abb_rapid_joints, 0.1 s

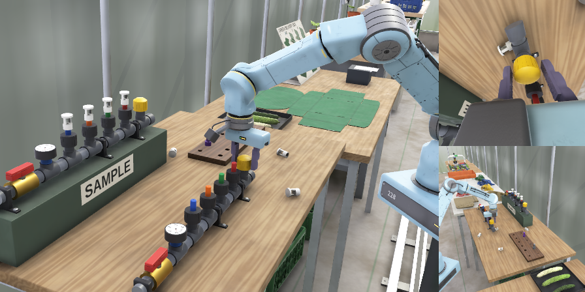R joints -13 50 -46 89 22 68 81, 612 -140 85, 0 0 -100, -58 81 0, 45. Torso joints 513. Base. Camera 1078 882 571, -35 -86 -37, -93 36 5
MoveAbsJ [-12.9,50.3,-45.8,89.1,21.8,68.4,81.1], vmax, fine, tool0;
g_MoveTo 44.6;
Set_torso [512.9];
Set_base [0.0,0.0,0.0];

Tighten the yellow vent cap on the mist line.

MoveAbsJ [-9.4,48.1,-37.9,88.0,15.8,65.4,61.0], vmax, fine, tool0;
Set_base [-0.1,-0.1,0.0];
